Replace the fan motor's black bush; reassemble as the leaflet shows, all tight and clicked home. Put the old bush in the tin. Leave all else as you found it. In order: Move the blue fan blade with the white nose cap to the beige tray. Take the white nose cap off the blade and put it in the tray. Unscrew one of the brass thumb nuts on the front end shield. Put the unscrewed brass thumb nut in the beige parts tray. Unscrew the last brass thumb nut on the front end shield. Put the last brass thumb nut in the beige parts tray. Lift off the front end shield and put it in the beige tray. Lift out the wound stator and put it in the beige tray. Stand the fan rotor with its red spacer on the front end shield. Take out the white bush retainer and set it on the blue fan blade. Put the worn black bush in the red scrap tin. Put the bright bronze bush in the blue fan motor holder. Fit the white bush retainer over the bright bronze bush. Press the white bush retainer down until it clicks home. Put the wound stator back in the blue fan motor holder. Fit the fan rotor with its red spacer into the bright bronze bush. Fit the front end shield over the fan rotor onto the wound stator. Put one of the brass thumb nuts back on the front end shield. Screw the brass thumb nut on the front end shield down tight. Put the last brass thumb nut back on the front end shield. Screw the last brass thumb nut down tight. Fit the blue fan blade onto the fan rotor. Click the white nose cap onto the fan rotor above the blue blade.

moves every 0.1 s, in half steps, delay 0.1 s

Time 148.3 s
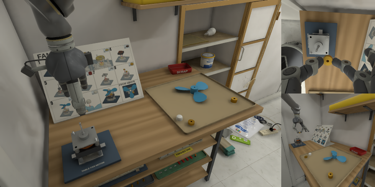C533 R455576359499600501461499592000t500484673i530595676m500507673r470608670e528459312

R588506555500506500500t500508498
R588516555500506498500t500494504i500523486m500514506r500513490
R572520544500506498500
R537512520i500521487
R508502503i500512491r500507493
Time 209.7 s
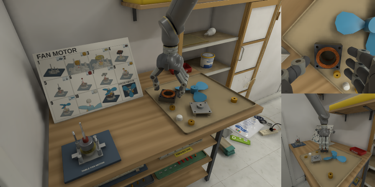C533 R528608423500600500594500465088t500443675i530554678m500554678r470554678e557468360

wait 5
Rt500498501i500504501m500502501r500504501
Rt500489503i500516500m500511502r500516500
Rt500476503i500542496m500523502r500542496
Rt500472501i500558484m500529500r500559484
Rt500476499i500547484m500526498r500548484
Rt500485498i500529484r500530484
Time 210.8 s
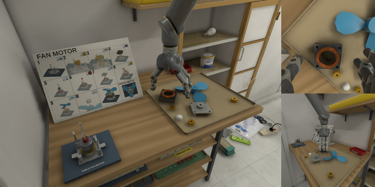C533 R528608423500600500594500465144t500417678i530609668m500584679r470610668e557468360

Rt500491498i500515489r500515489
Ri500509493
Rt500497499
R500496500t500507499m500491500
R497490495500498500500t500511500m500488500
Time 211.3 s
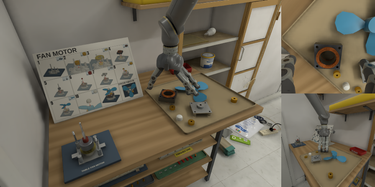C533 R528607423500600500594500465152t500409676i530625657m500589678r470624657e557468360

R486482486500494500500t500511500m500488500
R472474473500490500500t500509499m500489499
R458468459500486500500t500508500m500489500
R446466445500484500500t500507500m500489500
R437464437500482500500t500507500m500488500
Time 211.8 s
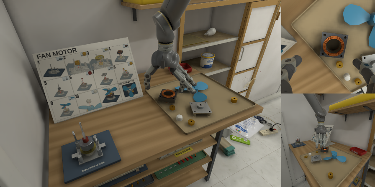C533 R519600414500600501597500475121t500424677i530625657m500569678r470624657e554461353

R432466432498480500500t500507499m500488500
R430468430498480498500t500507499m500488500
R428468432500480500500t500508499m500495500e478478460
R428470430500478500500t500508500m500495500
R430472430498478500500t500509500m500496500
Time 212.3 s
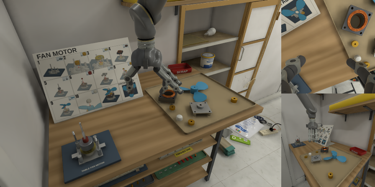C533 R499591395500600501600500495098t500434676i530625657m500556678r470624657e547454341

R430474428498480500500t500509500
R428474430500480500500t500502500m500499500
R428476430500480500500t500505500i500498501m500487499r500499501
R428476430500480500500t500501500i500499500m500499500r500500499
R428478430500480500500t500504500i500500499
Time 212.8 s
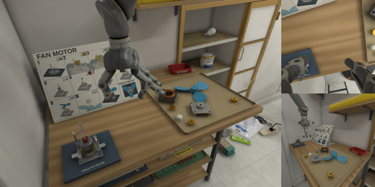C533 R479584375500600500599500514082t500442676i530623658m500547678r470624658e540452329

R429480428500480500500t500504500r500501499
R430482430500480500500e480510473
R430482432498480500500i500501500r500503497e480514474
R435486437498482500500i500500501r500504496e478516472
R444492442500484502500i500500501
